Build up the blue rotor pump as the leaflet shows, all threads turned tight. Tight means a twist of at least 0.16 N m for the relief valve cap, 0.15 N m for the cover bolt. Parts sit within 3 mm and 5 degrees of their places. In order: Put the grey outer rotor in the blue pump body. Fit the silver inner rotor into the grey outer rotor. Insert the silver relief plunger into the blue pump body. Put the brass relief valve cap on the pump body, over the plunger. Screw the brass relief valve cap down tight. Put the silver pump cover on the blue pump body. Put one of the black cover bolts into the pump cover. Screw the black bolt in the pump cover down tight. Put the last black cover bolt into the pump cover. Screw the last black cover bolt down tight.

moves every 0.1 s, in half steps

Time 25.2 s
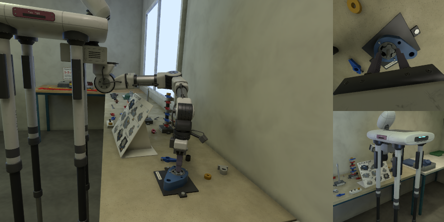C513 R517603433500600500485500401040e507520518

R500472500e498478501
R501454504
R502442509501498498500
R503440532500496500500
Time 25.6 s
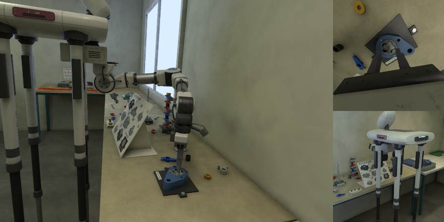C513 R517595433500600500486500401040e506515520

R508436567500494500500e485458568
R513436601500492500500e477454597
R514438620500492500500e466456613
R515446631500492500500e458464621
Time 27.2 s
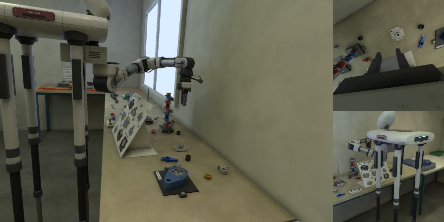C513 R524555533501600499515499401040e456502592

R497454636502486501500e427496531
R494456638502486501500e431492524
R492456637502486501500e436492519
R491456637500488500500e444490513
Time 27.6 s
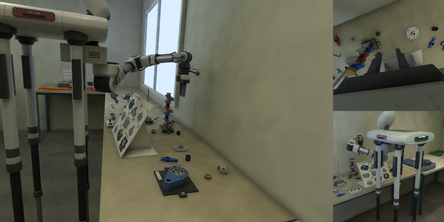C513 R523546560500600500524500403040e442501598

R489454636500488500500e448480506
R486456637500488500500e453478503
R484458637502486501500e464486502
R482480636502486501500e474502505
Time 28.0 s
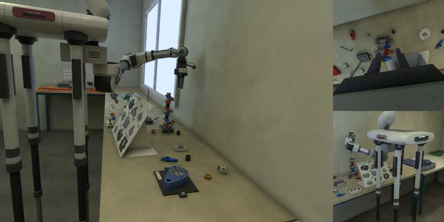C513 R520537588500600500533499405040e433497599

R483514634502488501500e476518510
R485556620500488500500e479534515
R487592598502488501500e482546518
R492620573502488499500e484560520
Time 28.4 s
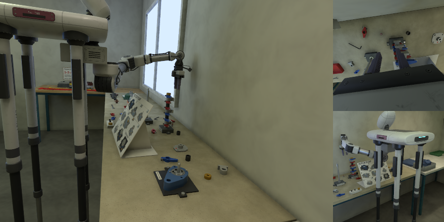C513 R516545612500600499541500409040e429503601

R494634552502488499500e486564519
R496642536500488500500e489570516
R497644526500490500500e492584514
R499644518500490500500e495588511
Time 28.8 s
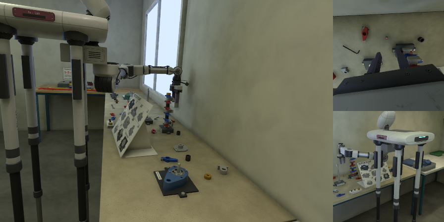C513 R515573620500600500548500412040e427518605

R499642510502492499500e496580507
R500630506502492501500e501564502
R499608502500494500500
R499578502500496500500
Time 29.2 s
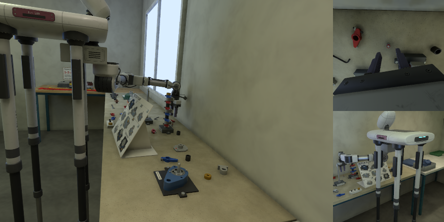C513 R515599622500600500552500415040e427532606

R499544502
R500520500
R500508500
hold
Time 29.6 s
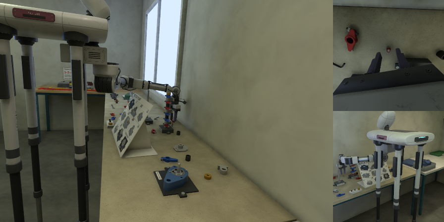C513 R515605622500600500553500415040e427536605

hold
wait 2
R496518499
R494538498
R494540498
